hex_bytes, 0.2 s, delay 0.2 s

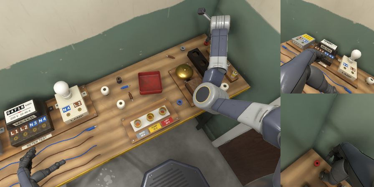R 338 769 675, -13 98 13, 72 1 69, 23, tips 15 20 124, 15 73 126, 7 44 74, -10 40 66, -21 39 59. L -335 683 90, 28 57 77, 94 0 -34, 96, tips 15 12 123, 21 -106 124, 4 -106 125, -13 -107 122, -28 -104 102. Base. Camera 854, -2 90 43, 100 2 0

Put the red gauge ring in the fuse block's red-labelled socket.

80282B8447F67FE805C21800800800800800800800800800800800800800800800800800800800800800000800800800800800800800800800800800800800800800800800800
